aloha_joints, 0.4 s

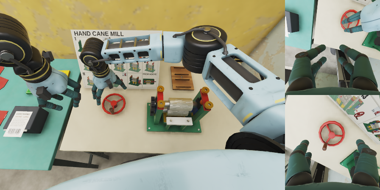R joints 82 4 -97 77 -96 82 -40, 451 55 140, -2 -1 -100, 40 -92 0, 112, tips 18 -66 131, 19 66 131, -19 66 131, -19 -66 131. L joints 97 57 -89 129 -82 93 -17, 362 171 275, -1 0 -100, 0 -100 0, 32, tips 19 24 131, 19 -24 131, -19 -24 131, -19 24 131. Torso joints 766. Base. Camera 119 -13 649, 48 -12 -87, -23 -97 0
[1.693, 0.989, -1.547, 2.256, -1.438, 1.631, -0.304, 0.29, 0.019, 0.024, 0.131, 0.019, -0.024, 0.131, -0.019, -0.024, 0.131, -0.019, 0.024, 0.131, 1.425, 0.065, -1.684, 1.337, -1.671, 1.428, -0.695, 1.00, 0.018, -0.066, 0.131, 0.019, 0.066, 0.131, -0.019, 0.066, 0.131, -0.019, -0.066, 0.131, 0.766, 0.000, 0.000, 0.000]

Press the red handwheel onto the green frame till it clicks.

[1.693, 0.990, -1.547, 2.256, -1.438, 1.630, -0.305, 0.29, 0.019, 0.025, 0.131, 0.019, -0.024, 0.131, -0.019, -0.023, 0.131, -0.019, 0.024, 0.131, 1.359, 0.034, -1.731, 1.272, -1.724, 1.349, -0.716, 1.00, 0.018, -0.066, 0.131, 0.019, 0.066, 0.131, -0.019, 0.066, 0.131, -0.019, -0.066, 0.131, 0.766, 0.000, 0.000, 0.000]
